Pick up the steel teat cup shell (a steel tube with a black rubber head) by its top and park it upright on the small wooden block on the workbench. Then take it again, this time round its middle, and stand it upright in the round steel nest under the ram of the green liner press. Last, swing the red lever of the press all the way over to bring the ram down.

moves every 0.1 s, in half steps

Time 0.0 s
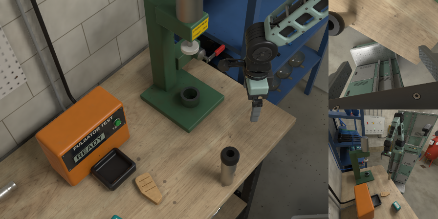C553 R547733429500600500497500600110e607614423

R501498498
R495506485500496504500
R486518465499490509500
R477530443498486515500
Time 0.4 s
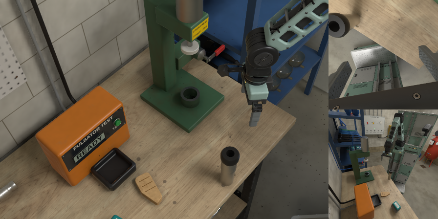C553 R545736424496600499492500600110e606614422

R467538428497482520500
R463544420496478521500
R461544419496478521500
R466540427496480521500
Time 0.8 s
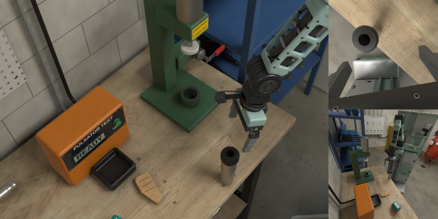C553 R537745409482598495478501598110e599618419

R472532435497484520500
R481520458499488513500
R494508480
hold
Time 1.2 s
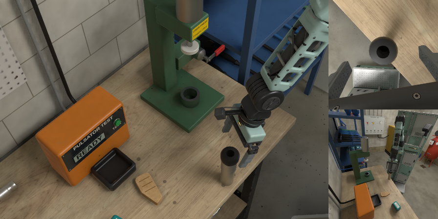C553 R534749401475597493471500596110e594621415

R503498499
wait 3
R504496498
hold
hold
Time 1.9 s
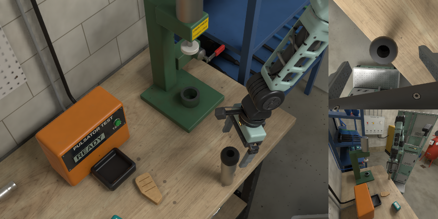C553 R534749401475597493471500596110e594621415

R503498499
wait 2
R497524498
R492550497
R489566495
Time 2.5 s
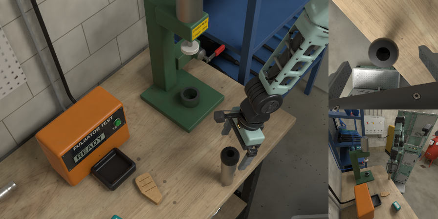C553 R533754401475597493471500596110e590624414

R489566495
R490558496
R492542497
R497520498
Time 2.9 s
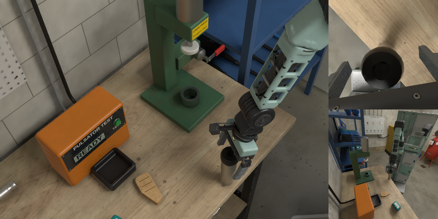C553 R530766401475597493471500596110e581632412

R501506498
hold
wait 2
R503498499500500500460
R503498499500500500460
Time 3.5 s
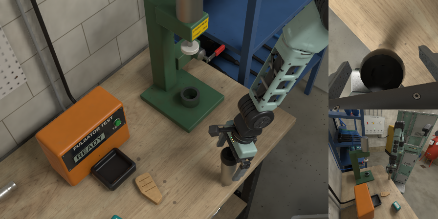C553 R530767401475597493471500596110e580633412

R501498498500500500460
hold
R503498499500500500460
R503498499500500500460
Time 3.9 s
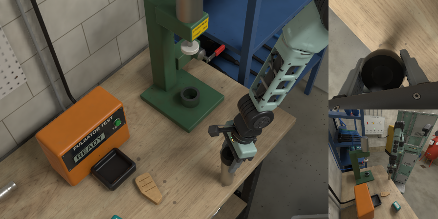C553 R530767400475597493471500596054e580633412

R503498499500500500490
R503498499500500500490
R501482498500500500490
R500454500
R480436497
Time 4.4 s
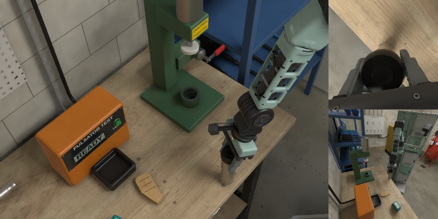C553 R530763401476597493471500596053e582630413

R449436494
R418454491
R399474489
R392492487
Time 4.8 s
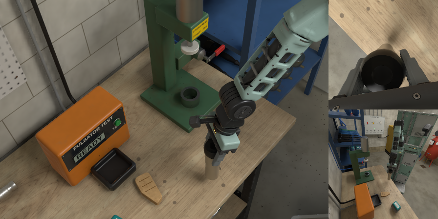C553 R515754399476597493471500596053e582631415

R390496488
R390496488
R390494488
R390494488
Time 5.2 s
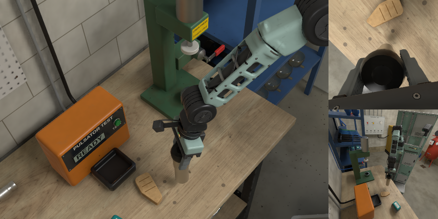C553 R492754397476597493471500596053e571644414

R390494488
R400502490
R418516491
R447528495
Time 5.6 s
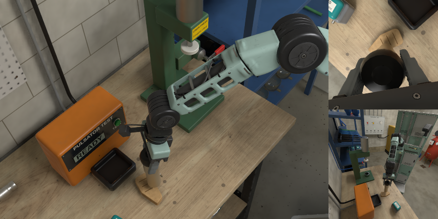C553 R471756395476597493471500596053e561661411

R474532496
R494524499
R502510501
hold
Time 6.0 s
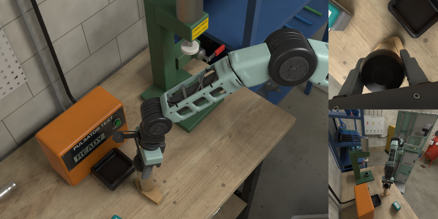C553 R468762394476597493471500596053e559668410

hold
R503500499500500500540
R503500499500500500540
R503500499500500500540
R501500498502500501540
R501500498502500501540
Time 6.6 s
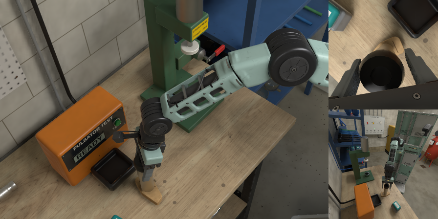C553 R468762394475597493471500596083e559668410

R503498499500500500540
R503496499500500500516
hold
hold
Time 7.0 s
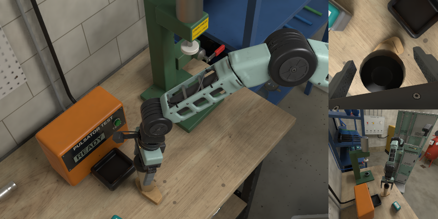C553 R468762394475597493471500596096e559668410

R503498499
hold
hold
R504496500497496505500
R511492505492490516500
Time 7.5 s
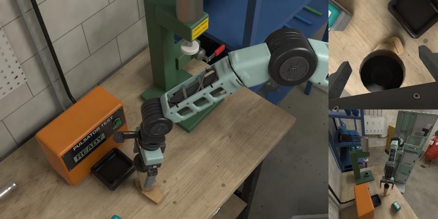C553 R468762394474596492470500595110e559667410

R518488509489486526500
R524488508487484532500
R524492508486484534500
R522496507485488535500
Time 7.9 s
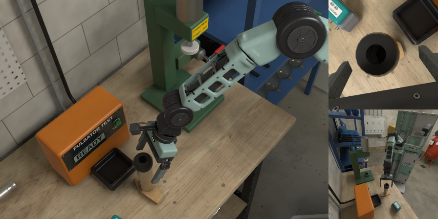C553 R472760396456588480460501592110e565658423

R520502505485492535500
R518508504487494536500
R515516502486498538500
R512524500484504537500
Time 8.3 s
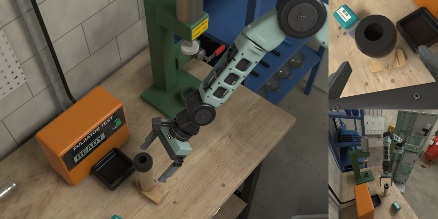C553 R475762397437571470456499590110e568660438

R506528499482508536500e496556545
R499532497483510534500e489568533
R485532490485512535500e483580520
R465530485486516534500e476592504
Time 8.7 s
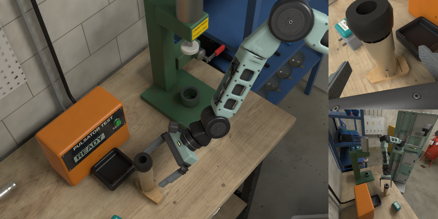C553 R474769397419550468463500593110e566673445

R452524479489514529500
R451516481493512519500
R463508484497508512500
R485500490499504506500
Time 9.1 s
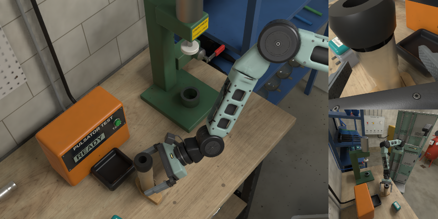C553 R465773393411535472471500596110e562687441

hold
R500496500
R501498498
R501498498500500500460
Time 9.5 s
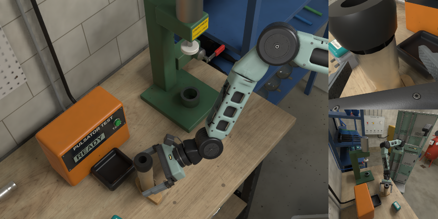C553 R464773393410534473471500596110e562688441

R503498499500500500460
R503498499500500500460
hold
hold
R501496498500500500460
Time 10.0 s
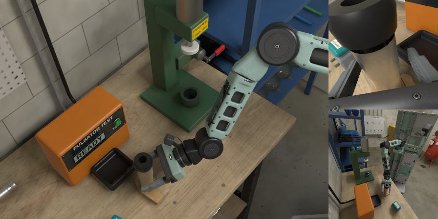C553 R464774393410534473471500596070e562688441

R501496498500500500460
R501496498500500500460
R504498498500500500460
R503498499502500501460
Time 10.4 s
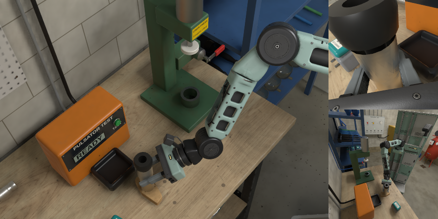C553 R464773393410534473471500596041e562688441

R503498499502500501490
R503498499500500500490
R503494499500502500490
R502472504500508500500
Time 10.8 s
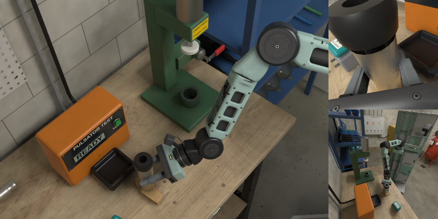C553 R464773393410534474472500596041e562687441

R504448512500516500500
R513436536500526500500
R526444561500532500500
R536460586502534501500
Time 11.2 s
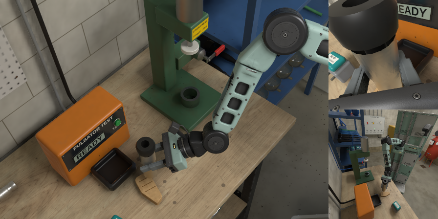C553 R468762402407534491490500600041e563675439

R543478597502534501500e521468527
R546486604500532500500
R546488604500532500500
R544486603500532500500
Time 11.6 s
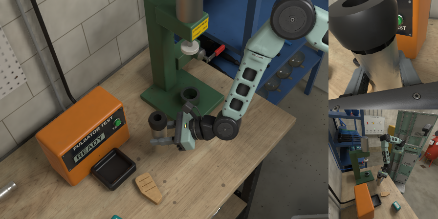C553 R476760424407535513513500599041e568668445

R545488601500532500500
R547486602500532500500
R547486602502532501500e523486531
R546486600502532501500
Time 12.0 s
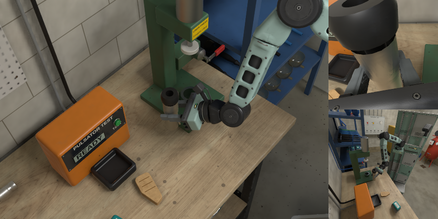C553 R486757445412534533536500593041e572664450

R548488601500532500500
R548490601500532500500
R548492601500532500500
R547494595502530501500e521498527
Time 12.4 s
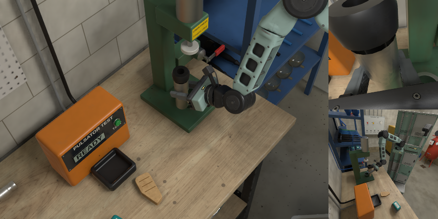C553 R495756467422535552556500583041e577661455

R546496590502528501500
R539498574500524500500
R529498556500520500500
R518498532
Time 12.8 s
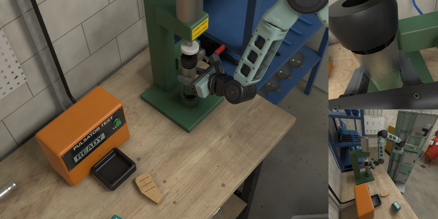C553 R502757481431535564568500573041e580661459

hold
hold
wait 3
R502494497
R503494495
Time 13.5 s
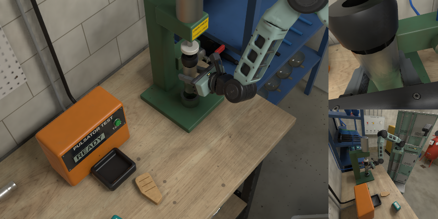C553 R502757482432534564568500573041e580662460

hold
hold
hold
R503512499
R503528499
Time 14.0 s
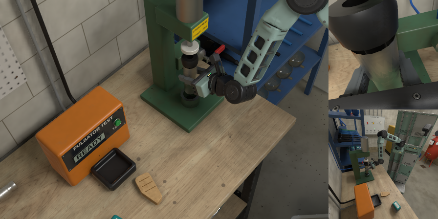C553 R502759482432535564568500573041e580662460

R504538498
R502540497
R502540497e490540508
R504540498e490544508
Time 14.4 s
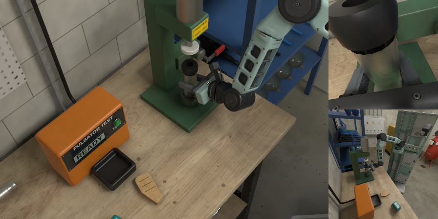C553 R502768481432535564568500573041e577670461

R504536498e493538507
R503528499
R502514497
R502502497
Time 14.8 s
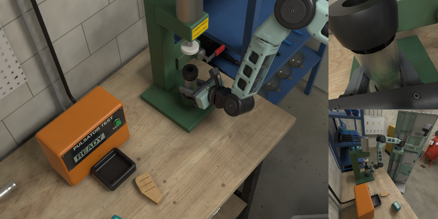C553 R502773482432534564568500573041e576676462

R502500497
hold
hold
R502500497500500500536
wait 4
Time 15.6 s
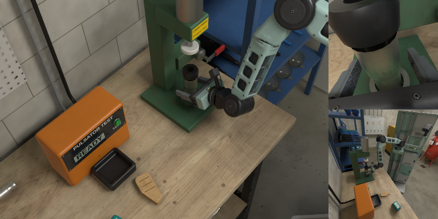C553 R502773481432534564568500573077e576677462

hold
R516494486
R539490463
R562484449497502505500
